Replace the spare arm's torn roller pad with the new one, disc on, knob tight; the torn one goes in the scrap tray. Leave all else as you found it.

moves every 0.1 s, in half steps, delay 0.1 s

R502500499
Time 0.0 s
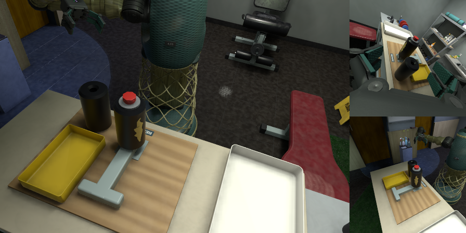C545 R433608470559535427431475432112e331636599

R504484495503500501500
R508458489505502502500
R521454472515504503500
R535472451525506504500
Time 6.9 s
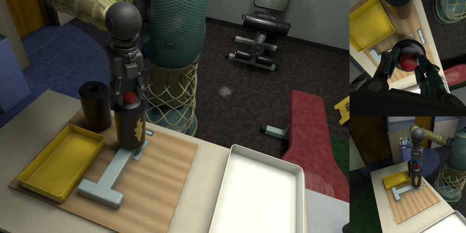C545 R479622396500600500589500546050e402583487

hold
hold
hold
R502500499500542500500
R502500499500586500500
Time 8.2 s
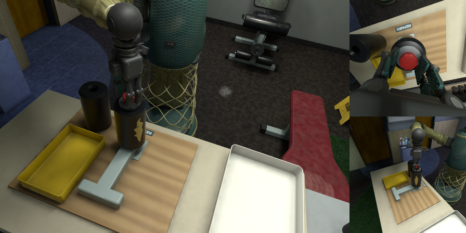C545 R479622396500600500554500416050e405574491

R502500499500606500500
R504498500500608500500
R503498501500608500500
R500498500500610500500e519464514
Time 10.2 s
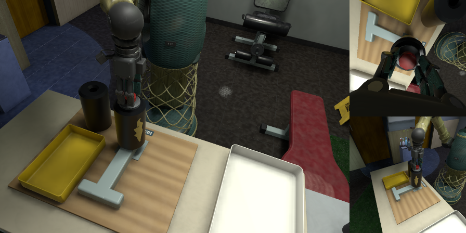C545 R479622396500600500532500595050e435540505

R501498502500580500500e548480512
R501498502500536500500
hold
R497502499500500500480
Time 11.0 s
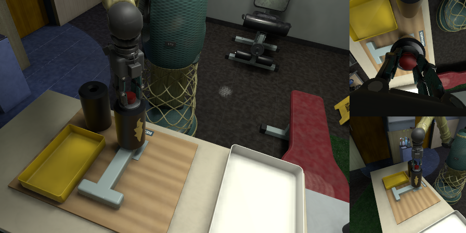C545 R479622396500600500579500562039e444536508

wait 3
R503498501
hold
hold
R503498501500454500500
R503498501500408500500
R503498501500392500500e405550472
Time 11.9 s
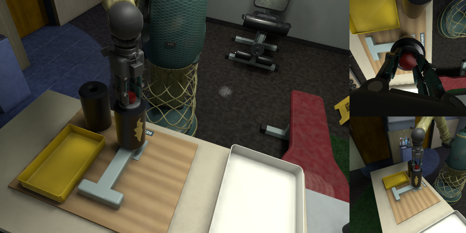C545 R479622396500600500563500578039e441537507

R503498501500390500500e396562468
R500498500499390498500
R503498501499390498500
R503498501499392498500
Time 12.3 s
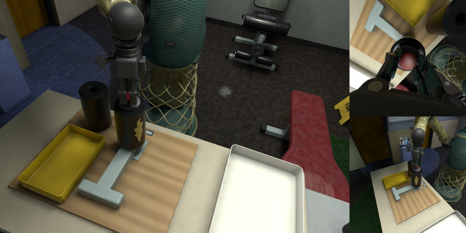C545 R479622396499600500487500599039e424547502

R503498501499390498500
R503498501501392497500
R503498501502392499500
R503498501500392500500
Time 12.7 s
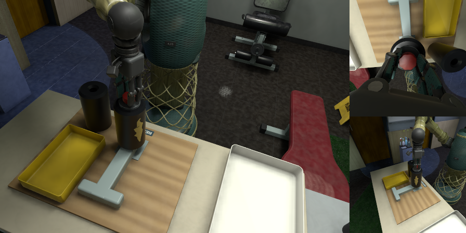C545 R479622396500600500419500558039e416554498

R503498501500392500500
R503498501500398500500
R503498501500404500500e489520492
R503498501500404500500
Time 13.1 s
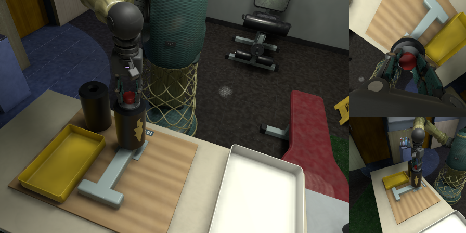C545 R479622396500600500400500493039e411562495

R503498501500396500500
R503498501500392500500
R503498501500392500500
R501498502500392500500
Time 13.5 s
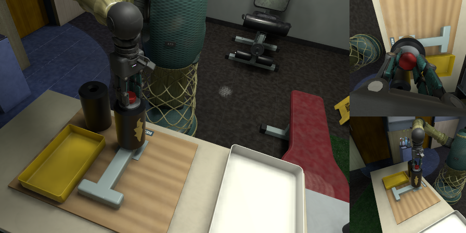C545 R480622396500600500440500420039e408567493

R501498502500392500500
R501498502498390501500
R501498502498394501500
R501498502498396501500
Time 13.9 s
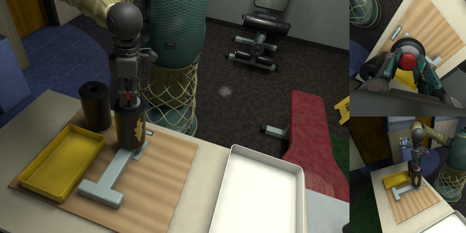C545 R480621396500600500517500401039e405573491

R501498502498398501500
R501498502500398500500
R501498502500396500500
R499498503500396500500
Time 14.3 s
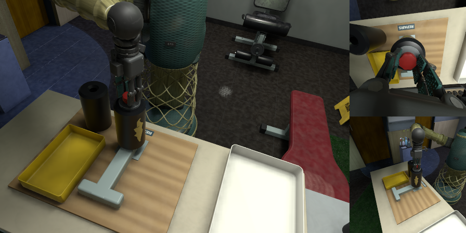C545 R480621396500600500581500441039e404579489

R499500503500396500500
R499500503500396500500
R499500503500396500500
R498500501500406500511
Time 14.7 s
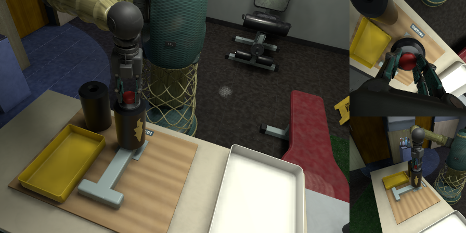C545 R480621396500600500599500515039e403583487

R498500501500444500500
hold
R503500501
R504500500500500500500
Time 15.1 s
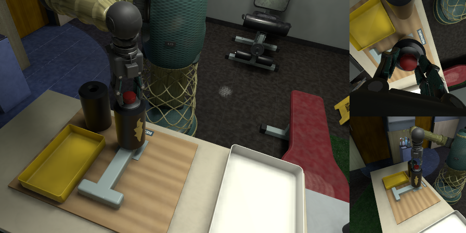C545 R479621396500600500588500547050e402586486

hold
hold
R501498502500508500500
R501498502500542500500e501484506
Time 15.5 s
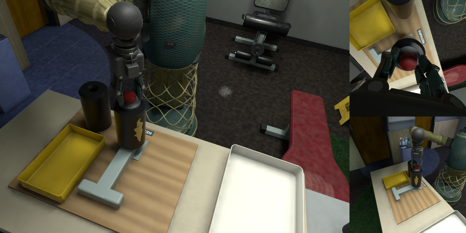C545 R479621396500600500588500547050e402586486

R501498502500580500500e506454519
R501498502500600500500
R501498502500604500500
R499500498500604500500
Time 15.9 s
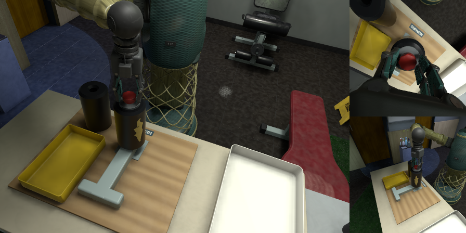C545 R480621397500600500599500490050e403579489

R499500498500606500500
R503498501500608500500
R504498503500608500500
R501500502500608500500e510466515
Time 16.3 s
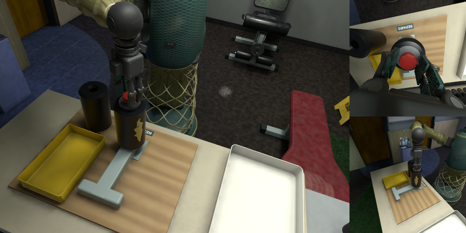C545 R480621396500600500562500422050e405574491

R500500500499608498500
R501498502500608500500
R503498501500608500500
R502498499500602500500
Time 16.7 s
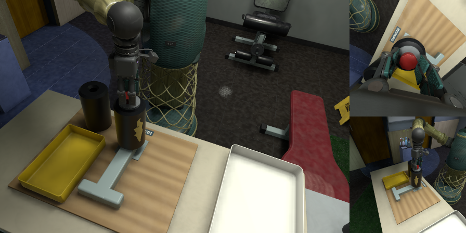C545 R480621397500600500487500401050e408567493

R502498499500596500500e511482508
R501498502500594500500
R500500500500600500500
R502498499500606500500
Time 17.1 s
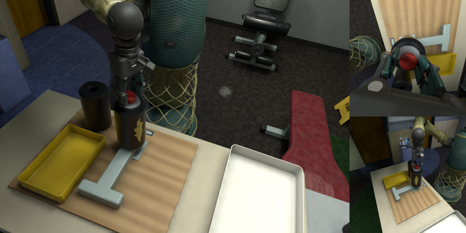C545 R480621396500600500423500436050e411562495

R503498501500608500500
R502498499500608500500
R500500500500608500500
R500498500500606500500
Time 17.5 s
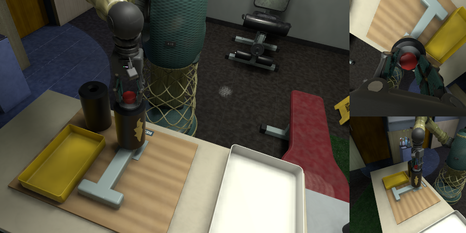C545 R480621396500600501401500511050e416556498

R503498501500608500500
R503498501500608500500
R500500500500606500500
R500498500500610500500e545462519
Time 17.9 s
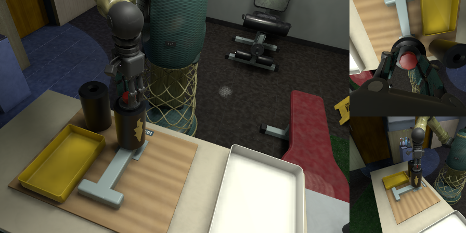C545 R480621396500600500439500579050e422549501

R500498500500608500500
R503498501500608500500
R501500502500606500500
R500500500500606500500
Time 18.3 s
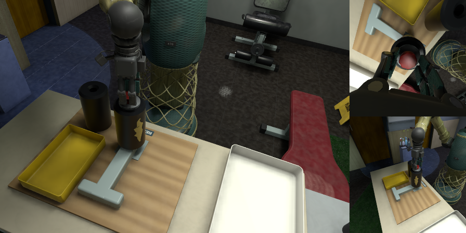C545 R480621396501600500516500599050e432541505

R500498500500608500500e562472516
R503498501500586500500
R503498501500544500500
R500500500500512500500
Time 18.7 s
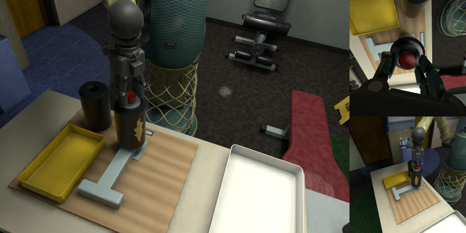C545 R480621396500600499575500566050e443536508

hold
R500500500501500502480
hold
hold
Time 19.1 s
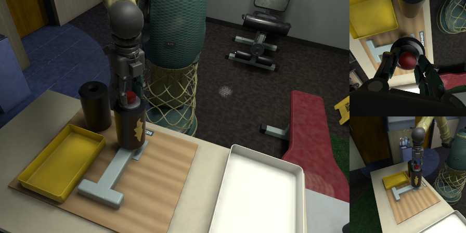C545 R479621396500600500576500565040e444535508

hold
hold
hold
R503500501500454500500
R503500501500410500500
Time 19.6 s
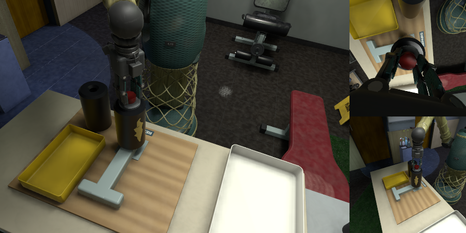C545 R479621396500600500574500567039e444535508

R504502503499392498500e400550473
R503500501499390498500e391564468
R501500502501390497500
R503500501499390498500
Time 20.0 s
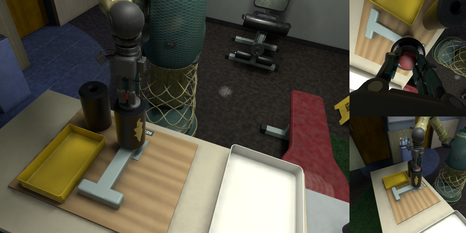C545 R479621396499600500504500600039e428544503

R503500501500388500500
R503500501502390499500
R503500501502392499500
R503500501500390500500
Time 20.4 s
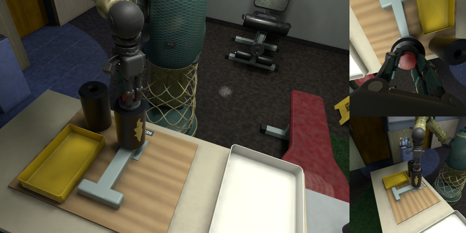C545 R480621396500600500430500572039e418552500

R503500501500390500500
R503500501502390499500
R503500501500400500500
R503500501500406500500e485524490
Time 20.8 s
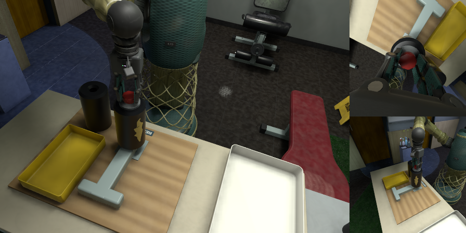C545 R479621396500600500400500510039e412560496

R503500501500404500500e492516493
R503500501500394500500
R503500501500392500500
R501502502500390500500
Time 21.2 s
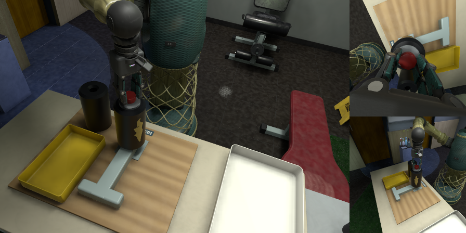C545 R479621396500600500426500433039e409565495

R501502502498390501500
R501502502498392501500
R501502502498390501500
R501502502498390501500
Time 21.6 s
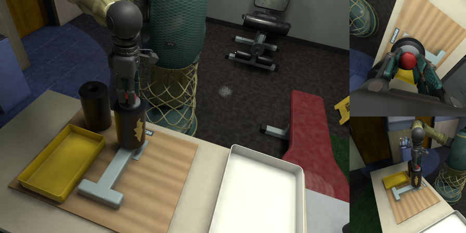C545 R479621396500600500497500400039e406571492

R501502502498390501500
R501502502498390501500
R501502502498392501500
R501502502500394500500
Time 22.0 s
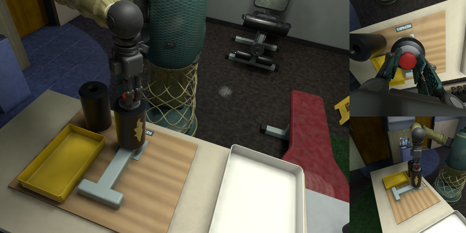C545 R480621396500600500571500429039e404577489

R501502502500396500500
R499502503500396500500
R499502503500396500500
R499502503500394500500
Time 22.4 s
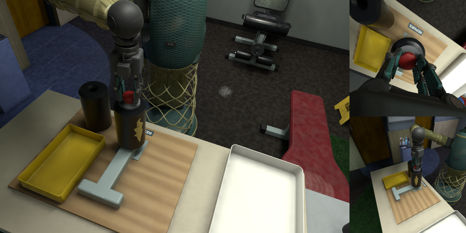C545 R480621396500600500600500498039e403581488

R499502503500412500511
R498502501500452500500
hold
hold
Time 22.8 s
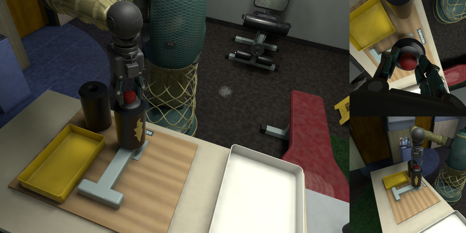C545 R479621396500600500588500547050e402585486

hold
R503500501
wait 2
R501498502500542500500e507464512
R501498502500586500500
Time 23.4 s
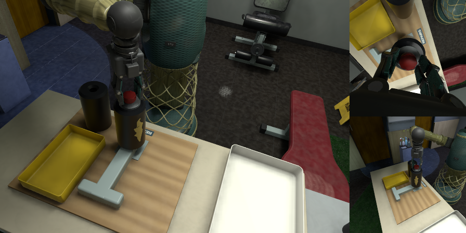C545 R480621396500600500590500544050e402585486

R501496502500604500500
R501500502500604500500
R499500498499604498500e507470512
R501498502499604498500
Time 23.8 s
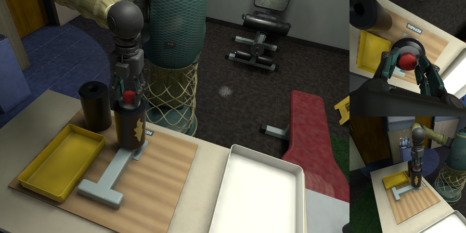C545 R479621396500600500596500471050e404577489

R502496504500604500500
R503500501500602500500
R502500499500604500500
R501500502500608500500
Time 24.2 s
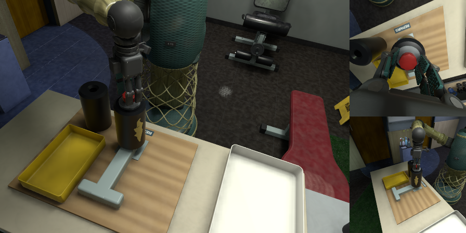C545 R480621396500600500547500412050e406571492

R501498502500608500500
R502498499499608498500
R502500499499604498500
R500498500500596500500
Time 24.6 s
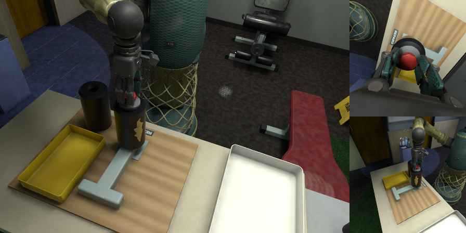C545 R480621396500600500469500405050e409565494

R501498502500594500500e513480507
R503498501500600500500
R502500499500606500500
R502498499500608500500
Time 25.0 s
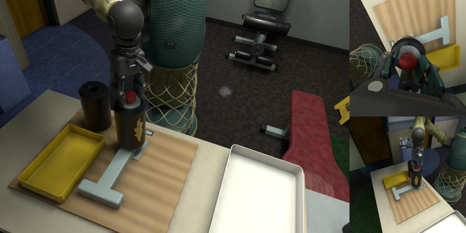C545 R480621396500600500413500451050e412560496

R503498501499608498500
R500498500499610498500
R500498500500610500500
R502500499500610500500e541462516
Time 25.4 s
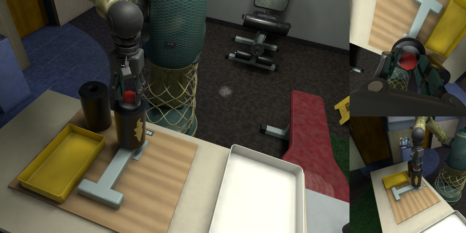C545 R480621396500600500405500530050e417554499

R502500499500608500500
R501498502500608500500
R500498500500594500500
R500498500500554500500
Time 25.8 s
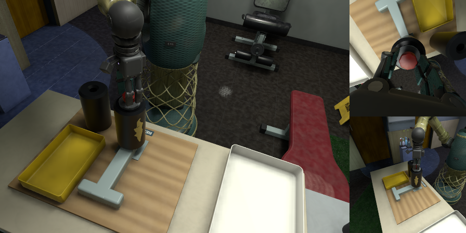C545 R480621396500600500456500590050e425546503

hold
hold
R501500502500500500480
hold
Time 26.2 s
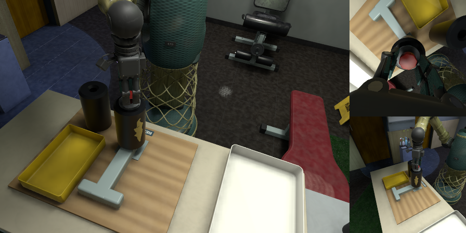C545 R479621396500600500470500595050e428544504

hold
R502498499
hold
hold
R503498501500454500500
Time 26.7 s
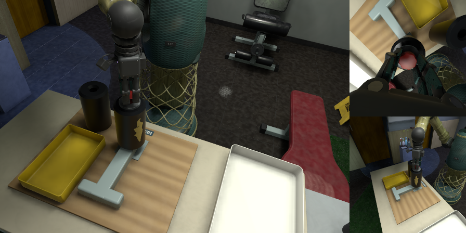C545 R480621396500600500470500595039e428544504

R503498501500408500500
R501498502500388500500
R501498502500388500500e463532486
R503498501500388500500
